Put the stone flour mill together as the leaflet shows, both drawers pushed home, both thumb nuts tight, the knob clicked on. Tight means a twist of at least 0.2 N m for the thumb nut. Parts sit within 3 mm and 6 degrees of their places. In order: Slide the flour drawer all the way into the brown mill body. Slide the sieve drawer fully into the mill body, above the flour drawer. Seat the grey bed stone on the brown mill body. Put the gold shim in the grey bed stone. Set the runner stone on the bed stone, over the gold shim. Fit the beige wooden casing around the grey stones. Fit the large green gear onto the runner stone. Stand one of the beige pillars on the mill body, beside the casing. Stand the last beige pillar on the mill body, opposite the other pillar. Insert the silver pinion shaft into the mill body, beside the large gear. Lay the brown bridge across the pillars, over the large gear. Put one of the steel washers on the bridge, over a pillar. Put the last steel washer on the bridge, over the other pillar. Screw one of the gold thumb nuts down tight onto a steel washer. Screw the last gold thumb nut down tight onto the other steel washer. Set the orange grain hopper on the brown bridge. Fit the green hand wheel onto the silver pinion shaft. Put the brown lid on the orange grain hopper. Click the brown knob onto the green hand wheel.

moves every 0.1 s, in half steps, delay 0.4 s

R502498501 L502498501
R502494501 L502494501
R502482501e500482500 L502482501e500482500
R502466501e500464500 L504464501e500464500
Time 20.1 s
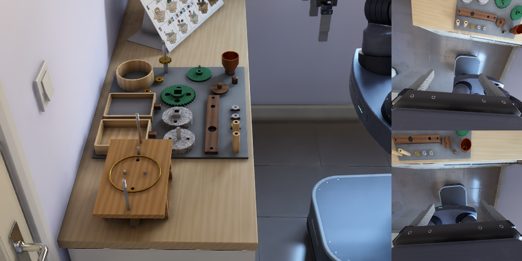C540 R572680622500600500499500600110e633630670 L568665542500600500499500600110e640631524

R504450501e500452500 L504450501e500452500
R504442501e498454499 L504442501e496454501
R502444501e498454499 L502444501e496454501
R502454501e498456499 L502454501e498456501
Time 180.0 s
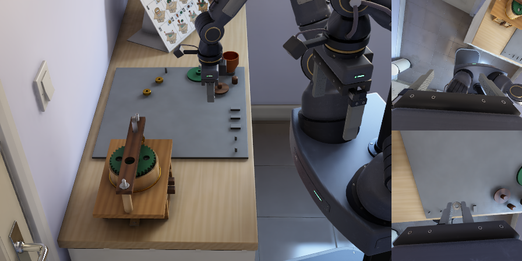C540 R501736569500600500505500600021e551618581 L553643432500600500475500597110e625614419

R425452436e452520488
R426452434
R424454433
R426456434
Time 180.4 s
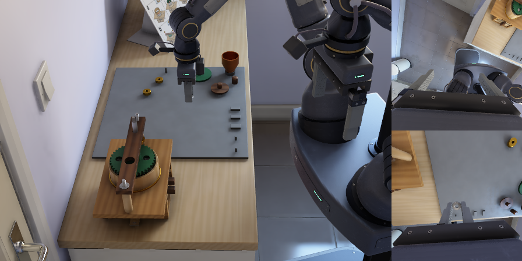C540 R487726557500600500505500600021e544619578 L553643431500600500475500597110e625614419

R427460436
R432468440
R449484453
R467494469
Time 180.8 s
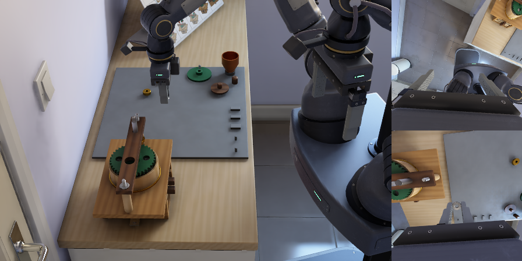C540 R470715542500600500505500600021e533624574 L553643431500600500475500597110e625614419

R485498487
hold
hold
R502498501
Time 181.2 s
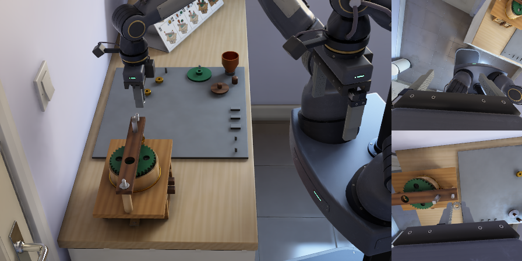C540 R456709530500600500505500600021e522629567 L553644431500600500475500597110e625614419

R502500501
R502504501
R502508501
R502512501
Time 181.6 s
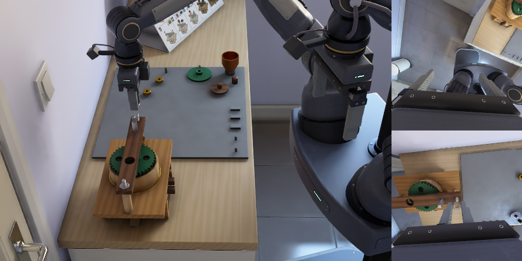C540 R454709528500600500505500600021e520631565 L553643431500600500475500597110e625614419

R502512501
R504510501
R504510501
R504510501
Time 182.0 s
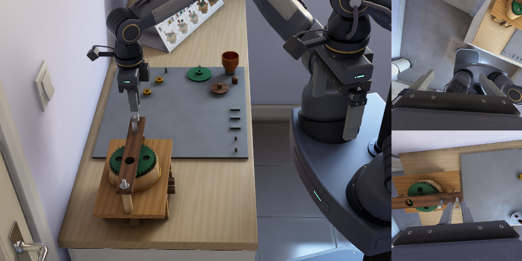C540 R454710528500600500505500600021e520631565 L553643431500600500475500597110e625614419

R502510501
R502510501
R502510501
R502508501
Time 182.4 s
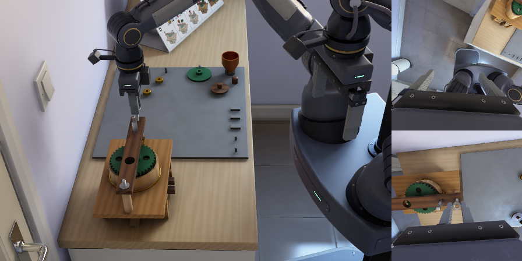C540 R454713528500600500505500600021e519631565 L553643431500600500475500597110e625614419

R502506501
R502506501
R502508501
R502508501
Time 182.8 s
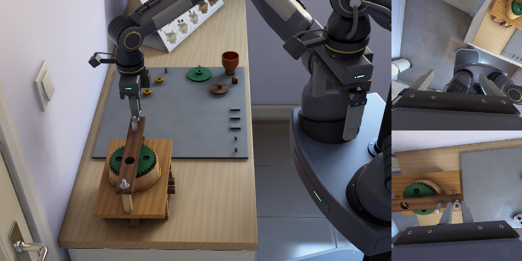C540 R454715528500600500505500600021e519632565 L553643431500600500475500597110e625614419

R502508501
R502510501
R502510501
R502510501
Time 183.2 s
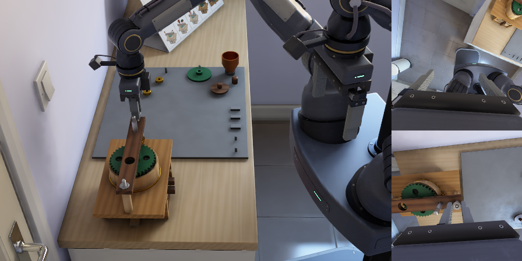C540 R454717528500600500505500600021e518632565 L553643431500600500475500597110e625614419

R502510501
R502510501
R502508501
hold
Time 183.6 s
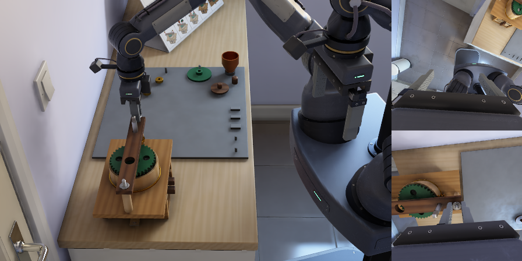C540 R454719528500600500505500600021e518633565 L553643431500600500475500597110e625614419

hold
R502500499500500500510
R502500499500500500509
hold
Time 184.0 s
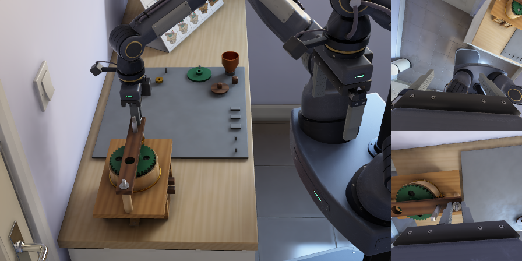C540 R454721528500600500505500600021e517634565 L553643431500600500475500597110e625614419

R502500501
R502498501
R502480501
R503458503e508492507
R500446527
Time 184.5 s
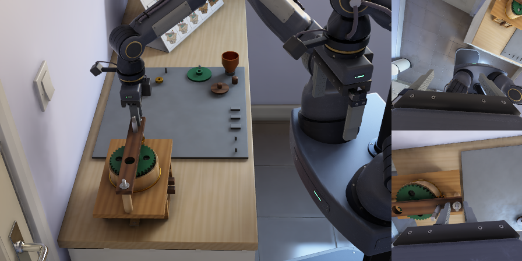C540 R454721528500600500505500600031e517634565 L553643431500600500475500597110e625614419

R500452563500500500506
R498480589
R498512604
R498536606
R497544608
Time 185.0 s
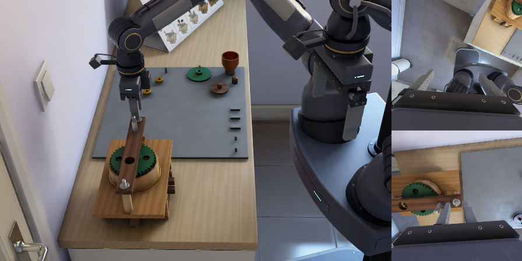C540 R454716528500600500505500600030e519632567 L553643431500600500475500597110e625614419

R498548604
R499550600
R498552598
R499556600e494534542
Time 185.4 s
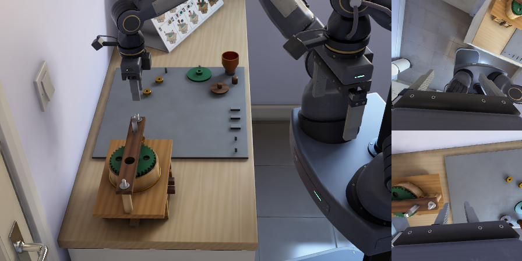C540 R453714547500600500505500600036e523631574 L553643431500600500475500597110e625614419

R499558596
R498558598
R498560598
R499562594
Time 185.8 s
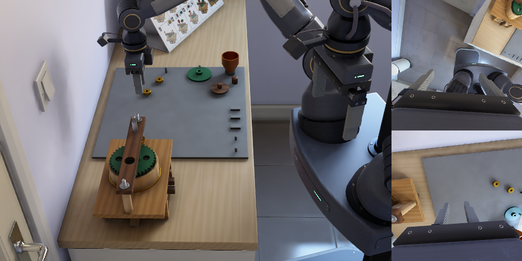C540 R452724568500600500505500600036e523636582 L553643431500600500475500597110e625614419

R498564589
R498562585
R498552568
R502540551
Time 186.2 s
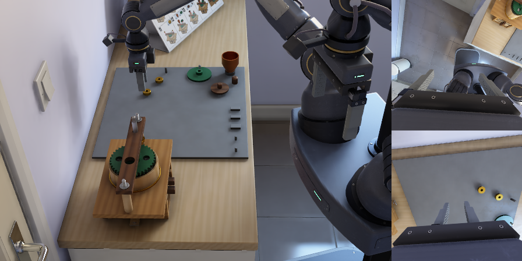C540 R452738590500600500505500600036e521644590 L553643432500600500475500597110e625614419

R501520525
R502506509
R502498501
hold
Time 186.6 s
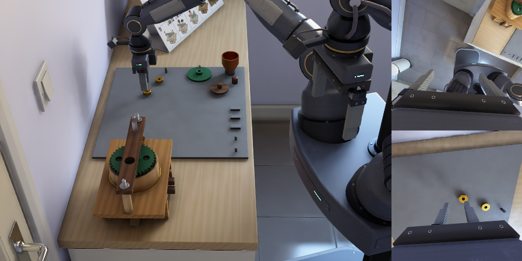C540 R451751608500600500505500600036e519655596 L553643432500600500475500597110e625614419

hold
hold
hold
R502496499
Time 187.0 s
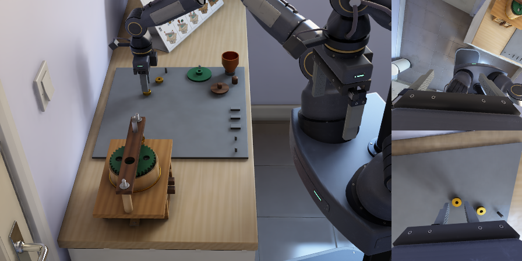C540 R451754611500600500505500600036e518658598 L553643432500600500475500597110e625614419

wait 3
R502514499
R502530499
R504536499
R502526499
R502514499
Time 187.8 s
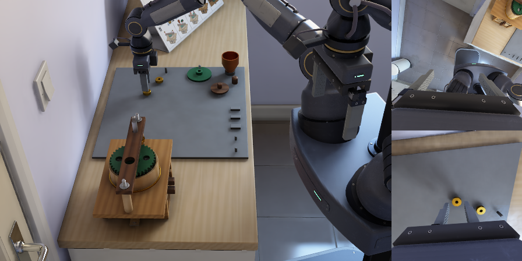C540 R451754611500600500505500600036e518657597 L553643432500600500475500597110e625614419

hold
hold
hold
R502498499500500500464
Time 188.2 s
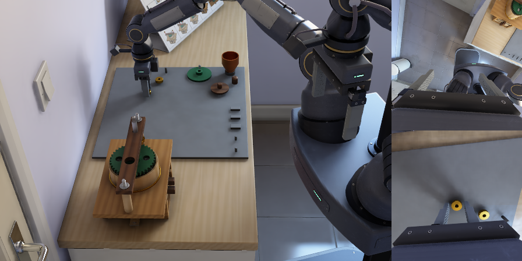C540 R451760611500600500505500600036e517661598 L553643432500600500475500597110e625614419

hold
hold
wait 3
R501492498
R501486498
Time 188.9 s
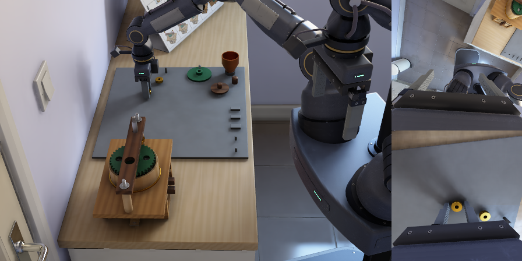C540 R451761611500600500505500600034e517661598 L553643432500600500475500597110e625614419

R502468488500492500500
R503448470500480500500e514468496
R503432449500464500500
R503430434500452500500
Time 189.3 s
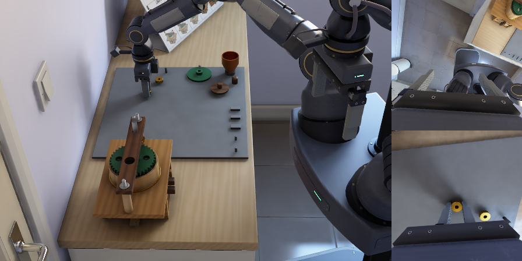C540 R451760611500600500505500600025e517661598 L553643432500600500475500597110e625614419

R502434423500444500500
R501436419500442500500
R501438419500442500500
R502438415500442500500
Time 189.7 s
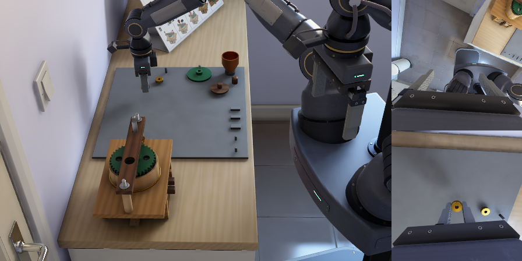C540 R451750604500600500487500599025e519655597 L553643432500600500475500597110e625614419

R503442413500442500500
R502444411500442500500
R501446413500442500500
R501448413498444499500e497488482
